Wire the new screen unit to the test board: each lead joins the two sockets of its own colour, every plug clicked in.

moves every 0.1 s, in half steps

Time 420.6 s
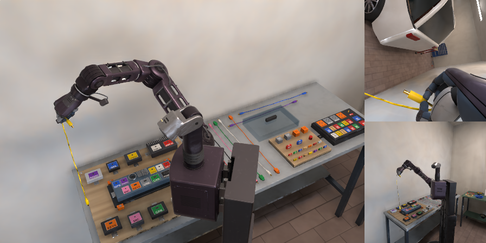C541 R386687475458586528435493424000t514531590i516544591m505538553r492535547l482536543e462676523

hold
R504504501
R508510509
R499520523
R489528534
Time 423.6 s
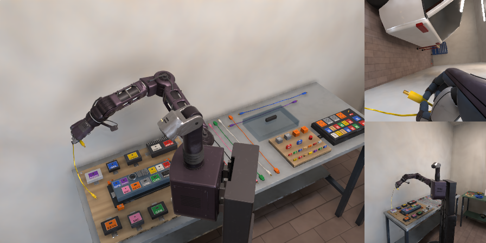C541 R381732497451581532436492423000t514531590i516544591m505538553r492535547l482536543e469699540

R480544574513498519500
R479540577513498517500
R477536583512500516500
R475536584512500516500
R475542584512500516500e518524510
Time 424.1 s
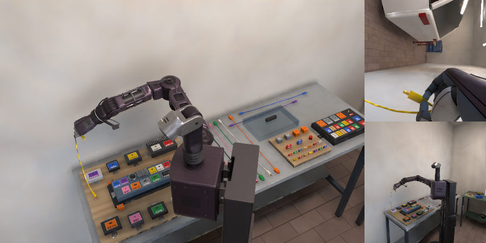C541 R375741518440569540438491422000t514531590i516544591m505538553r492535547l482536543e475708545

R477556577513498517500
R482570570512498516500
R490586558512500516500
R501594549512500516500
R528592545510500514500
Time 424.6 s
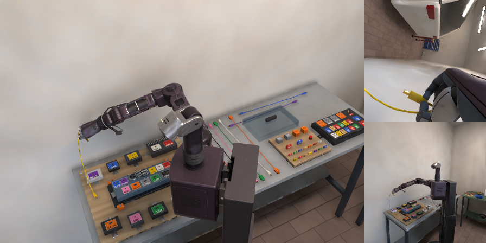C541 R372760534431556545440490421000t514531590i516544591m505538553r492535547l482536543e478719547

R557582544508498513500
R582568545507500511500
R591556542507500511500
R581544535
R565536525504498506500
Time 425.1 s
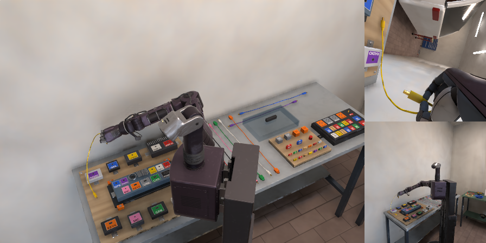C541 R391774544427548548441490420000t514531590i516544591m505538553r492535547l482536543e497733550

R554528522
R552528521503500503500
R550526520503500503500
R550528520503500503500
R548526520503500505500
